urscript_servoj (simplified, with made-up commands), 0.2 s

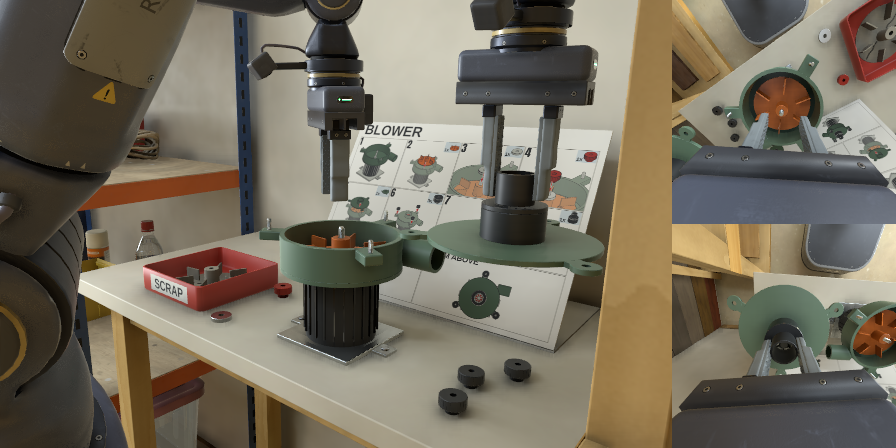R joints 25 18 26 81 -28 83 -9, 469 -339 227, 0 0 -100, -20 98 0, 35. L joints -41 48 0 65 -15 80 13, 467 -104 197, 0 0 -100, 55 84 0, 44. Torso joints 452. Base. Camera -8 -564 304, 70 68 -23, 69 -72 0
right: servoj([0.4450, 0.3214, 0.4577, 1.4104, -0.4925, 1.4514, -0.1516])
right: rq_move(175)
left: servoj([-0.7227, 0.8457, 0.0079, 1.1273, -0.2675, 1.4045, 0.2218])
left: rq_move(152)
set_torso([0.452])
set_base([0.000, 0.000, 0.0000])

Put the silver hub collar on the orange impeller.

right: servoj([0.4440, 0.3206, 0.4583, 1.4077, -0.4924, 1.4549, -0.1517])
right: rq_move(197)
left: servoj([-0.6863, 0.7151, 0.0364, 1.2648, -0.2882, 1.3980, 0.0826])
